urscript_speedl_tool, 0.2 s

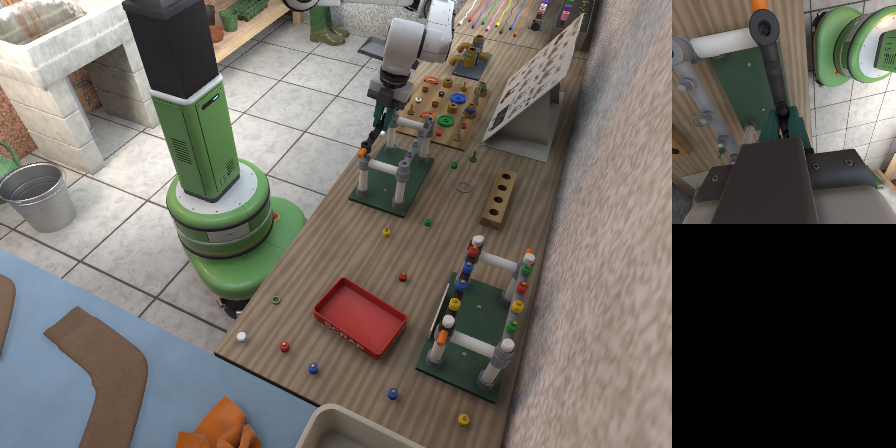R 121 663 954, -12 99 6, -89 -13 43, 17. Base. Camera 837, 1 74 68, 100 -1 0

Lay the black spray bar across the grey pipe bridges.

speedl(in_tool([0.002, -0.001, 0.033, 0.00, 0.00, 0.00]), a=5)
rq_move(225)
set_base([0.000, 0.000, 0.00])
